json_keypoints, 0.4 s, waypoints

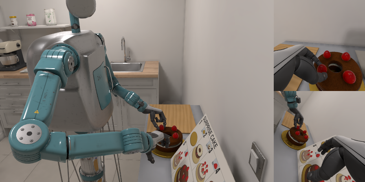R 383 -262 187, 20 27 -94, 55 77 34, 68, tips 15 5 124, 21 89 125, 4 89 125. L 396 76 99, 33 -46 -82, -81 -59 0, 12, tips 15 -29 124, 15 -68 125, 6 -44 67. Base. Camera 381 -949 716, -10 93 -37, 100 9 -4
{"right": {"points": [358.7, -294.8, 300.3, 358.4, -295.8, 172.4, 406.7, -228.1, 202.3], "thumb": [15.3, 5.3, 124.1], "index": [20.9, 88.7, 125.4], "middle": [3.7, 88.7, 125.5]}, "left": {"points": [356.4, 130.8, 197.9, 383.3, 66.4, 99.0, 409.2, 85.1, 99.0], "thumb": [15.1, -29.0, 124.0], "index": [15.3, -68.4, 124.9], "middle": [6.3, -43.6, 67.1]}, "base": [0.0, 0.0, 0.000]}

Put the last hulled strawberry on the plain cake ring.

{"right": {"points": [358.6, -295.0, 300.2, 358.2, -296.1, 172.2, 406.7, -228.2, 202.3], "thumb": [15.4, 5.4, 124.2], "middle": [3.7, 88.9, 125.6]}, "left": {"points": [356.3, 130.8, 195.3, 388.0, 69.8, 96.5, 404.2, 81.5, 96.5], "thumb": [15.4, -32.2, 123.2], "index": [15.5, -65.4, 124.5], "middle": [6.2, -43.6, 67.0]}}
